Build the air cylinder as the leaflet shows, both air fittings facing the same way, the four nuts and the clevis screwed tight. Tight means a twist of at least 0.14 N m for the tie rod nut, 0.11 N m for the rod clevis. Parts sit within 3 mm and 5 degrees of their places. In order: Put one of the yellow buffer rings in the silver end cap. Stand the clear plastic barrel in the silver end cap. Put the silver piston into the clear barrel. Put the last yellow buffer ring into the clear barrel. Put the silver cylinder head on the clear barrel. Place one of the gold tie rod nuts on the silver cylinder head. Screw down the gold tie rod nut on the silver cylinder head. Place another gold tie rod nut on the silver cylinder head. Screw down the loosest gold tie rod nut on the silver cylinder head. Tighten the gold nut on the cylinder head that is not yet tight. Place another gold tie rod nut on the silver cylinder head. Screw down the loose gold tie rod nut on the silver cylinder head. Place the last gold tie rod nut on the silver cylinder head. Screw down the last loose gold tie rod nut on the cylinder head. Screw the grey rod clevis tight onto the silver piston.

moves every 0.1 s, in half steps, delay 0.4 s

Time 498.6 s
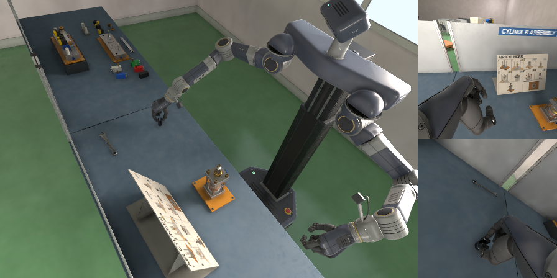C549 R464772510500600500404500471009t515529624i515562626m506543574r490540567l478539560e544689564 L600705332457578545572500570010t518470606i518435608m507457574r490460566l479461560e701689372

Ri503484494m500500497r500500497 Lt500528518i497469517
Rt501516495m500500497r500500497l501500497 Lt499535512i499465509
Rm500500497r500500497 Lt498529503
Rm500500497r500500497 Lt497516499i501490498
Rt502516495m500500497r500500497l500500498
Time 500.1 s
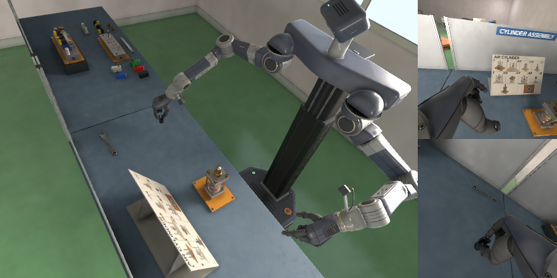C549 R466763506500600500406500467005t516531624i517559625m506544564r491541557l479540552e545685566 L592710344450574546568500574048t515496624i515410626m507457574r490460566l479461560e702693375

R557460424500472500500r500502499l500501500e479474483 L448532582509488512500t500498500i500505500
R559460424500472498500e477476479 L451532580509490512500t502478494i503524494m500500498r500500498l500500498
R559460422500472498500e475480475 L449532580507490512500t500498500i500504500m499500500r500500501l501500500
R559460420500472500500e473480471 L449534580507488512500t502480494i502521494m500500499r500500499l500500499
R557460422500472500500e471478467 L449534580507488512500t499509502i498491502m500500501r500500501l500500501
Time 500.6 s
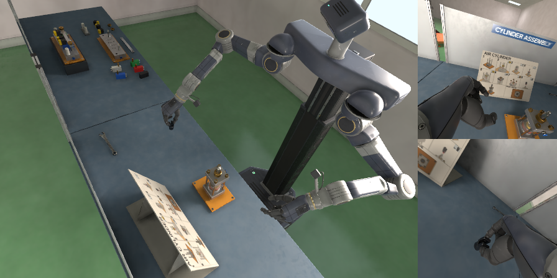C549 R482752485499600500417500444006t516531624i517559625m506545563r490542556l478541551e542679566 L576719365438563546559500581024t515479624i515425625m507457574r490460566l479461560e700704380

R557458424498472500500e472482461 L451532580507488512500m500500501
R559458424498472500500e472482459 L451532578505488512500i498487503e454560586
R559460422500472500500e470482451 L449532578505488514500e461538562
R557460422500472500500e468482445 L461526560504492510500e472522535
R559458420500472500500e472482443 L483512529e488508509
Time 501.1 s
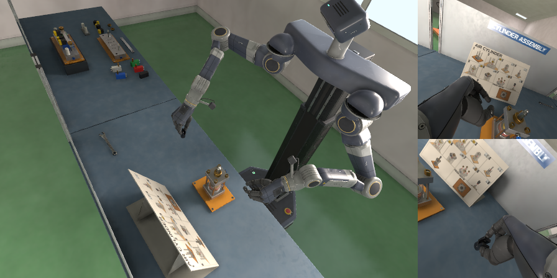C549 R497741463500600500435500424006t516532624i517559625m506545563r490543555l478542551e535673558 L561728387426551544551499586005t516468622i516439623m506457573r490460565l478461559e688726395

R559460420500472500500e473484439 L500502506500500502500e498498492
R559460422500472500500e477484435 Le503496486
R559458422498472500500e479484429 L504500498
R559458422498472500500t503516495e481488427 Le500496498
R557460424500472500500e485492425
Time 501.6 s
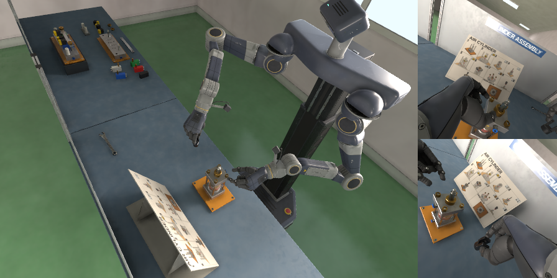C549 R513730442500600500458500409006t516532624i517559625m506545563r490543555l478542551e528668545 L551734402419543540545500589019t515477624i515430625m506457574r490460566l478461559e679736409

R557462424500472500500e489492423
R553470430498476500500e495490426
R547486442498480500500
R532496463500486500500
R515498485
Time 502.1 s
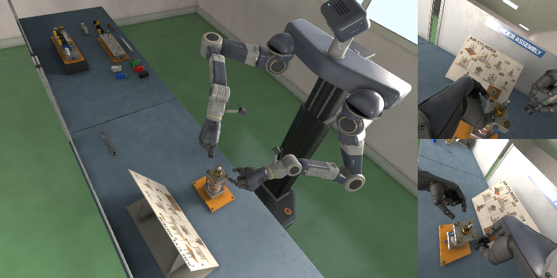C549 R529720420500600500484500401005t517532624i517559625m506545563r490543555l478542551e522664526 L551734402419542540545500589019t515477624i515430625m506457574r490460566l478461559e680734408

hold
hold
hold
hold
hold
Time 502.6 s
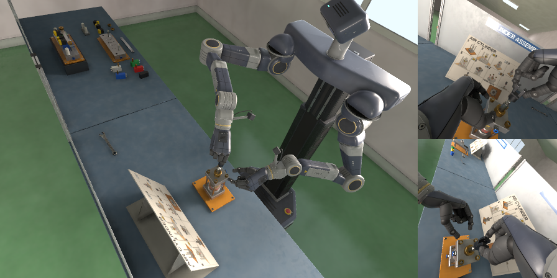C549 R537717409500600500497500400005t517532624i517559625m506545563r490543555l478542551e521663512 L551734402419542540545500589019t515477624i515430625m506457574r490460566l478461559e680735408

R500504502 L488504509e484502497
R498510504500498500500 L471508519502500500500e468508499
R498512504 L465510521
R500512502 L467510519
R502512502 L471506517
R504510502 L475502517500502500500
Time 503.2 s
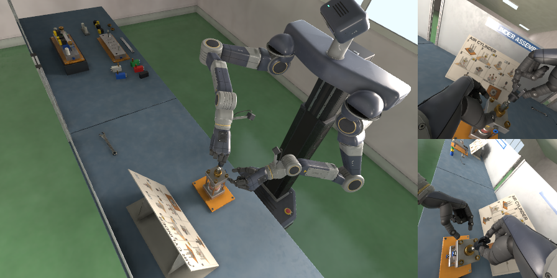C549 R537717409500600500497500400005t517532624i517559625m506545563r490543555l478542551e521663512 L550734402419542540545500589019t515477624i515430625m506457574r490460566l478461559e679736407

L477500515
L482500511
R502500500 L492500508
hold
L502498502
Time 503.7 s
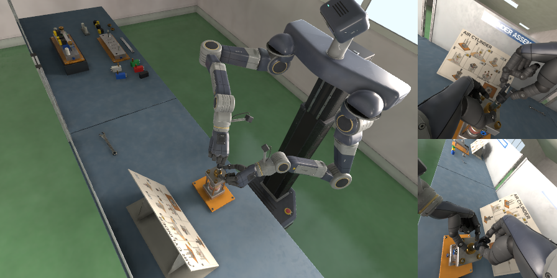C549 R536721409500600500498500400005t517532624i517559625m506545563r490543555l478542551e521666512 L541736407419542541545499589019t515477624i515430625m506457574r490460566l478461559e669739414

hold
hold
hold
hold
hold
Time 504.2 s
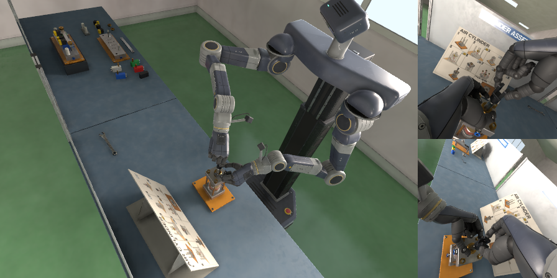C549 R536722409500600500498500400006t517531624i517559625m506545563r490543555l478542551e521666512 L538737409420542542546499589019t515477624i515430625m506457574r490460566l478461559e666741418

L506498500
hold
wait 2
R502496502500504500500t503524491i503477490r500500501 Lt500496500i500504500
R502496502500508500500t503528488i504473487 L504498502
R504496502500510500500t503529488 Lt500496500i500504500
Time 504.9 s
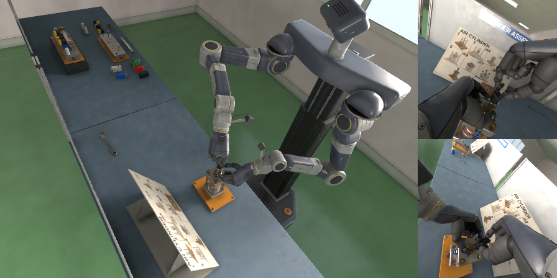C549 R536722409500600500498500400006t517531624i517559625m506545563r490543555l478542551e521666512 L538736408419542542546499589019t515477624i515430625m506457574r490460566l478461559e666741418

R504496500500510500500i505473487 L504498502t500497500i500504500
R502496500500510500500i505473487r500500499 Lt500497500i500504500
R502498502502514500500 Lt500497500i500504500
R502500502502536500500 Lt500497500i500504500
R504500502502560500500e503472472 Lt500497500i500504500
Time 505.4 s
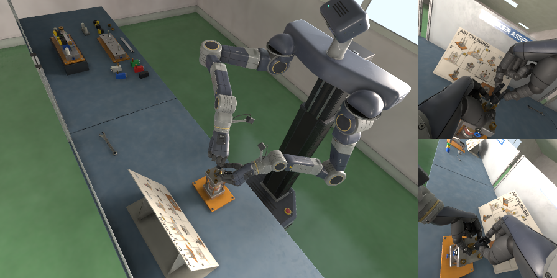C549 R536722409500600499492499400004t517532624i516559625m506545563r490543556l478542551e521665512 L538736409420542542546499589013t515473624i515433625m506457574r490460566l478461559e666741418

R504498500500570500500 Lt500497500i501504500
R502498500500574500500e508480448 Lt500497500i501505500
R502498500500574500500 Lt500496500i500501500
R502498500500574502500e515492433 Lt500495499i500506498
R502500500500574500500 Lt501484494i502517493m500500497r500500498l501500498
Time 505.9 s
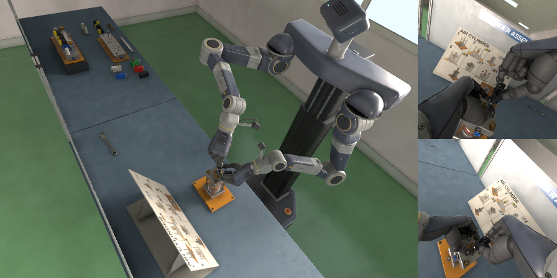C549 R536722409500600501459501409004t517533624i516559625m506545563r490543556l478542551e522661509 L538736409420542542546499589006t515469624i515439625m506457574r490460566l478461559e666741418

R502498500500568500500e521498435 Lt503474489i505528487r500500497
R504498502502542500500 Lt503472487i506529485m500500497l501500497
R502498502502516500500 Li506529486m500500497r500500497
Lm500500497r500500497l501500498
Rt501528488 Lm500500497l500500498
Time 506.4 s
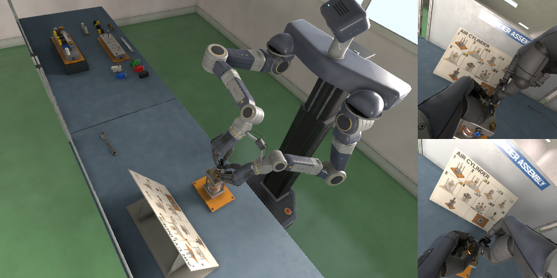C549 R536722409501600499410500456004t517533624i516559625m506545563r490543556l478542551e525659493 L538736409420542542546499589003t515466624i516441625m506456573r490460565l479461559e666740418

Lt503473488m500500497r500500497l500500498
hold
Lm500500497r500499497l500499498
hold
Rt502521492i504479491 Lm500500497l500499498
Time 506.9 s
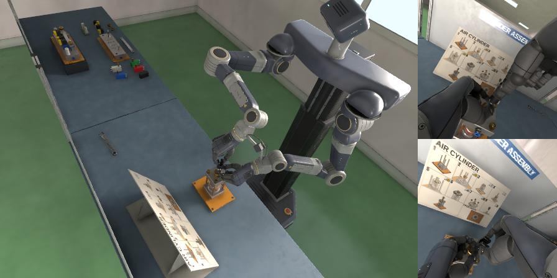C549 R536722409500600500405500468004t517533624i516559625m506545563r490543556l478542551e527658488 L538736409419542542546499589002t515465623i516441625m506456568r490460561l479461555e666741418

Rt500507498i501492498 Lr499499498l500499498
R504498498t500499500i499501500
R511500478t500498500i498502500 Lm500499498r499499499l500499499
R520504463t500498500i499503500
R525504473t502498499i500502499 Li506530485m500499499r500498500
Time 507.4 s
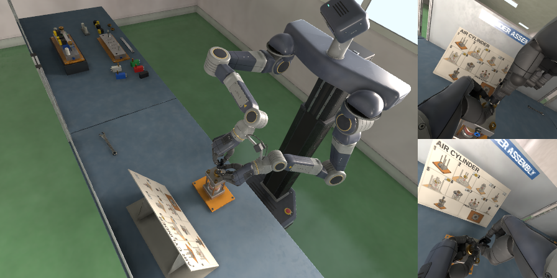C549 R536722409501600500405501468004t516532623i517559625m506545563r490543556l478542551e527658487 L538736409419542542546499589002t515465623i516441625m506456565r491459557l479459552e666741418

R522502505t501494500i500508500m500499505r500498504l501498503
R502498550m500499504r500499504l500499503e484490537
R477498581t500496501m500499508r500498507l501498506e473486571
R457500558i499502500m500500506l500499503
R460498508m500500506r500500504l500500502
